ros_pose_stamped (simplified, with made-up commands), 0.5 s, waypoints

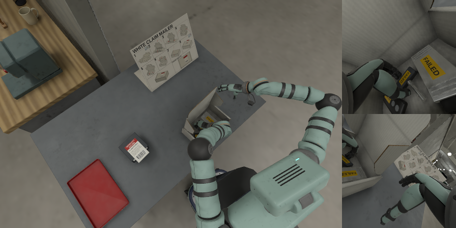R 561 -262 928, 14 9 -99, 83 53 16, 81, tips 13 -11 103, 18 89 104, 4 90 105. L 494 -53 818, 0 0 -100, -89 -46 0, 38, tips 13 -14 105, 15 -64 105, 3 -64 105. Base. Camera 316 273 1887, 30 -20 -93, -53 -85 0
right_pose: {position: {x: 0.5611, y: -0.2623, z: 0.9278}, orientation: {x: 0.478, y: 0.875, z: 0.073, w: 0.038}}
right_gripper: {position: 0.0806}
right_thumb: {thumb_x: 0.0128, thumb_y: -0.0107, thumb_z: 0.1032}
right_index: {index_x: 0.0181, index_y: 0.0890, index_z: 0.1039}
right_middle: {middle_x: 0.0036, middle_y: 0.0902, middle_z: 0.1052}
left_pose: {position: {x: 0.4939, y: -0.0528, z: 0.8182}, orientation: {x: -0.854, y: 0.520, z: 0.001, w: 0.001}}
left_gripper: {position: 0.0376}
left_thumb: {thumb_x: 0.0130, thumb_y: -0.0136, thumb_z: 0.1047}
left_index: {index_x: 0.0153, index_y: -0.0640, index_z: 0.1053}
left_middle: {middle_x: 0.0028, middle_y: -0.0636, middle_z: 0.1051}
base: {forward: 0.0000, left: 0.0000, turn_left: 0.000}

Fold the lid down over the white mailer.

right_pose: {position: {x: 0.5613, y: -0.2618, z: 0.9279}, orientation: {x: 0.478, y: 0.875, z: 0.072, w: 0.039}}
right_gripper: {position: 0.0805}
right_thumb: {thumb_x: 0.0136, thumb_y: -0.0103, thumb_z: 0.1033}
right_index: {index_x: 0.0176, index_y: 0.0890, index_z: 0.1041}
right_middle: {middle_x: 0.0034, middle_y: 0.0905, middle_z: 0.1046}
left_pose: {position: {x: 0.4939, y: -0.0528, z: 0.8682}, orientation: {x: -0.854, y: 0.520, z: 0.001, w: 0.001}}
left_gripper: {position: 0.0372}
left_thumb: {thumb_x: 0.0131, thumb_y: -0.0137, thumb_z: 0.1048}
left_index: {index_x: 0.0173, index_y: -0.0642, index_z: 0.1051}
left_middle: {middle_x: 0.0029, middle_y: -0.0643, middle_z: 0.1054}
base: {forward: 0.0001, left: 0.0004, turn_left: 0.000}
